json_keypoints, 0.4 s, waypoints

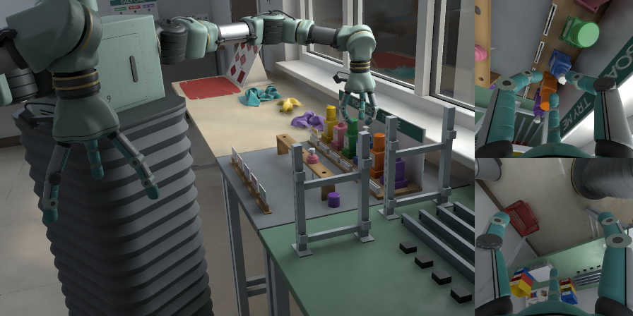R 437 -284 334, 0 0 -100, 0 100 0, 142, tips 0 -82 147, 71 41 147, -71 41 147. L 372 666 158, 0 0 -100, -31 95 0, 42, tips 0 29 146, 25 -15 147, -25 -15 147. Base. Camera 1024 -613 620, -63 68 -37, 76 65 -9
{"right": {"points": [437.1, -284.5, 453.8, 436.9, -365.5, 333.8, 436.9, -203.4, 333.8], "thumb": [0.0, -81.8, 146.7], "index": [70.7, 40.8, 146.7], "middle": [-70.7, 40.8, 146.7]}, "left": {"points": [372.0, 665.3, 278.2, 362.5, 695.1, 158.2, 382.2, 635.9, 158.2], "thumb": [0.0, 29.3, 146.3], "index": [25.5, -14.5, 146.6], "middle": [-25.1, -14.6, 146.6]}, "base": [0.0, 0.0, 0.000]}

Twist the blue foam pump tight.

{"right": {"points": [437.5, -284.4, 453.8, 437.4, -365.3, 333.7, 437.4, -203.2, 333.8]}, "left": {"points": [371.9, 665.7, 278.2, 341.7, 672.5, 158.1, 402.9, 658.5, 158.3], "thumb": [0.0, 28.2, 146.1], "index": [25.0, -14.8, 146.8], "middle": [-25.1, -14.3, 146.2]}}
